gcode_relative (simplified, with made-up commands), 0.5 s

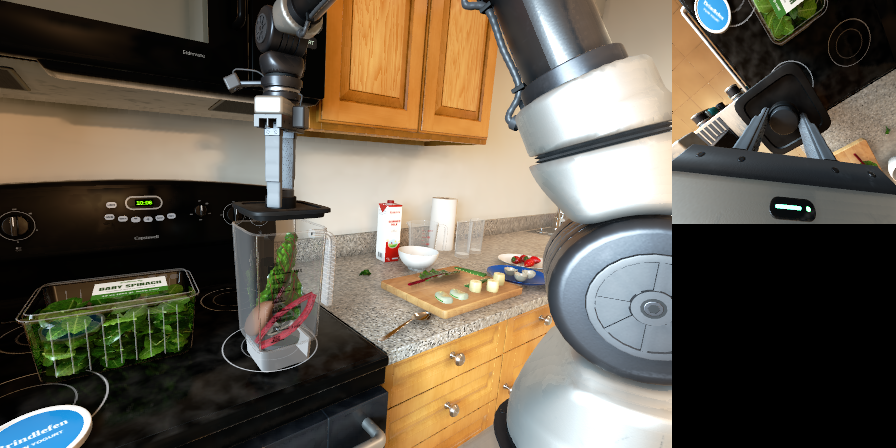R 502 75 302, 0 0 -100, 72 -69 0, 55. Camera -67 331 372, 82 -54 -18, -55 -84 4

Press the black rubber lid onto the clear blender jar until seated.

G91 G1 X-0.4 Y2.1 Z-21.8 A0.0 B0.0 C0.0 S45.2
